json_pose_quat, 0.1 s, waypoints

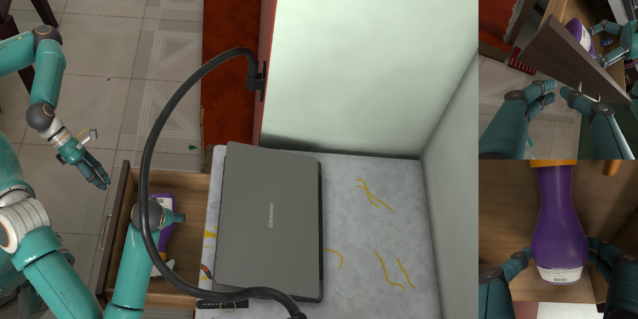R 398 -347 676, 30 31 -90, -78 62 -5, 77, tips 0 -46 145, 12 48 147, -12 49 147. L 339 -172 699, 18 -74 -65, -42 -65 63, 4, tips 0 11 146, 12 -10 147, -12 -10 147. Camera 44 -980 2032, 39 39 -83, 75 -66 4
{"right": {"position": [0.398, -0.347, 0.676], "rotation": [0.207, -0.429, 0.876, 0.075], "gripper": 0.077, "thumb": [0.000, -0.046, 0.145], "index": [0.012, 0.048, 0.147], "middle": [-0.012, 0.049, 0.147]}, "left": {"position": [0.339, -0.172, 0.699], "rotation": [0.384, 0.893, -0.162, 0.170], "gripper": 0.004, "thumb": [0.000, 0.011, 0.146], "index": [0.012, -0.010, 0.147], "middle": [-0.012, -0.010, 0.147]}}

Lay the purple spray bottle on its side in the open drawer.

{"right": {"rotation": [0.206, -0.431, 0.876, 0.069], "gripper": 0.090, "thumb": [0.000, -0.055, 0.145], "index": [0.012, 0.055, 0.147], "middle": [-0.012, 0.056, 0.147]}, "left": {"position": [0.338, -0.172, 0.700], "rotation": [0.384, 0.894, -0.161, 0.166], "gripper": 0.003, "index": [0.012, -0.009, 0.147], "middle": [-0.012, -0.009, 0.147]}}
